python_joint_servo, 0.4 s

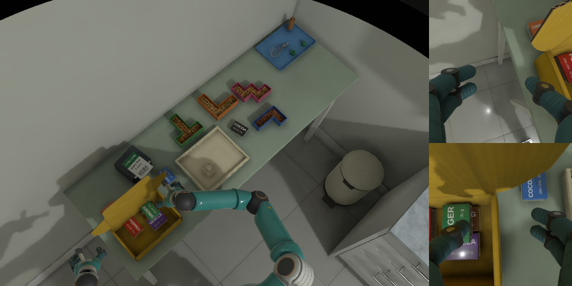R joints 63 37 -34 102 37 -97 142, 585 -142 121, 50 1 -87, 0 -100 -1, 73, tips 0 -46 146, 12 44 147, -12 44 147. L joints 53 48 -19 104 50 -85 111, 596 225 154, 55 -19 -82, -33 -94 0, 58, tips 0 39 146, 12 -37 147, -12 -37 147. Torso joints 462. Base. Camera 162 94 1714, 26 -31 -91, -68 -73 5
right.servo_j([1.095, 0.647, -0.597, 1.774, 0.651, -1.688, 2.473])
right.gripper.move(0.073)
right.move_thumb(0.000, -0.046, 0.146)
right.move_index(0.012, 0.044, 0.147)
right.move_middle(-0.012, 0.044, 0.147)
left.servo_j([0.932, 0.841, -0.336, 1.814, 0.879, -1.492, 1.938])
left.gripper.move(0.058)
left.move_thumb(0.000, 0.039, 0.146)
left.move_index(0.012, -0.037, 0.147)
left.move_middle(-0.012, -0.037, 0.147)
torso.move(0.462)
base.move(0.000, 0.000, 0.000)

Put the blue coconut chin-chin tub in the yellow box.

right.servo_j([0.964, 0.785, -0.509, 1.840, 0.687, -1.606, 2.384])
right.gripper.move(0.074)
right.move_index(0.012, 0.045, 0.147)
right.move_middle(-0.012, 0.045, 0.147)
left.gripper.move(0.059)
left.move_thumb(0.000, 0.038, 0.146)
